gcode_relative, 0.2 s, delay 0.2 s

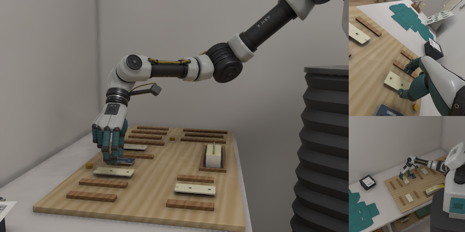R 458 -472 70, 2 2 -100, 78 62 2, 49, tips 15 15 125, 24 79 126, 7 79 126, -10 40 66, -21 39 60. Base. Camera 907 210 341, -68 -71 -20, -72 69 2

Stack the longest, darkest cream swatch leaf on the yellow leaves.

G91 G1 X-0.2 Y0.4 Z-15.3 A0.0 B0.0 C0.0 S48.7
